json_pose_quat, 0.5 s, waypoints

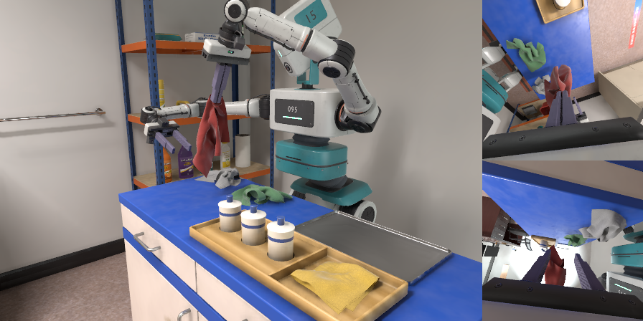R 512 -221 139, -7 92 -39, -100 -8 -1, 60. L 515 33 335, 2 -41 -91, 98 -16 9, 2. Base. Camera 1114 934 404, -59 -77 -24, -79 61 -1
{"right": {"position": [0.512, -0.221, 0.139], "rotation": [0.377, -0.614, 0.566, 0.401], "gripper": 0.060}, "left": {"position": [0.515, 0.033, 0.335], "rotation": [0.167, 0.752, 0.626, -0.125], "gripper": 0.002}, "base": [0.000, 0.000, 0.000]}

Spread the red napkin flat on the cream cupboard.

{"right": {"position": [0.511, -0.215, 0.139], "rotation": [0.378, -0.608, 0.565, 0.410]}, "left": {"position": [0.511, 0.031, 0.337], "rotation": [0.165, 0.714, 0.666, -0.141], "gripper": 0.005}, "base": [0.001, 0.000, 0.000]}
